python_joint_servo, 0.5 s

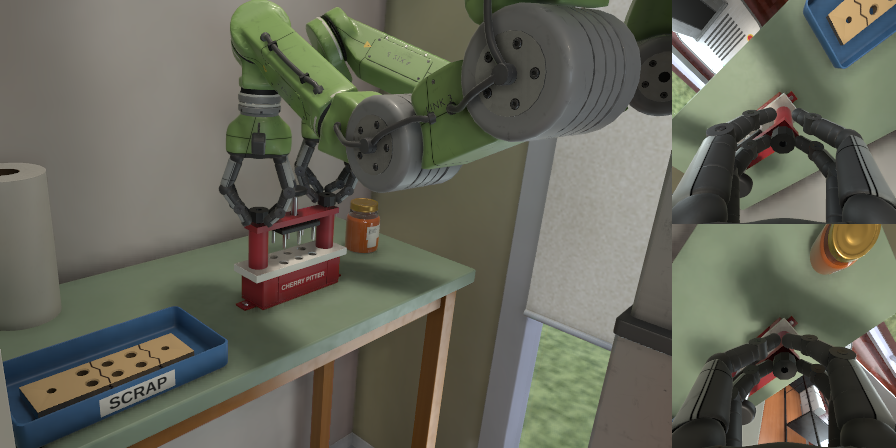R joints -24 -12 74 46 126 140 -79, 476 -22 966, 0 0 -100, -65 -76 1, 0, tips 18 -11 143, 18 6 141, -18 20 146, -18 -20 146. L joints -8 -27 76 64 120 148 -2, 450 145 967, 0 0 -100, 65 76 0, 16, tips 19 16 146, 18 -16 146, -18 -21 147, -18 20 147. Torso joints 780. Base. Camera -201 660 1246, 65 -68 -33, -71 -70 6
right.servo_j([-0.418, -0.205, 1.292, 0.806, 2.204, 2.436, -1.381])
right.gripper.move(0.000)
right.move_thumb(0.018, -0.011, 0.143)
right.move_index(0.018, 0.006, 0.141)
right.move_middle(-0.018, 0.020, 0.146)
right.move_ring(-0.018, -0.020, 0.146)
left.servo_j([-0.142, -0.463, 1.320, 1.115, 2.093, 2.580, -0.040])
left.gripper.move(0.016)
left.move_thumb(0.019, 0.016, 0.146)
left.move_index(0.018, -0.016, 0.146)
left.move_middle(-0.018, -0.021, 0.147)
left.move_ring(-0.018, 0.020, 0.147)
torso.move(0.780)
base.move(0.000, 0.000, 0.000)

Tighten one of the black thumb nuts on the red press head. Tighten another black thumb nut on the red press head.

right.servo_j([-0.427, -0.218, 1.128, 1.077, 2.051, 2.628, -0.351])
right.gripper.move(0.017)
right.move_thumb(0.018, -0.018, 0.146)
right.move_index(0.018, 0.015, 0.145)
right.move_middle(-0.018, 0.016, 0.145)
right.move_ring(-0.018, -0.016, 0.145)
left.servo_j([-0.121, -0.453, 1.483, 0.851, 2.230, 2.405, -1.100])
left.gripper.move(0.000)
left.move_thumb(0.018, 0.008, 0.142)
left.move_index(0.018, -0.003, 0.141)
left.move_middle(-0.018, -0.005, 0.140)
left.move_ring(-0.018, 0.003, 0.140)
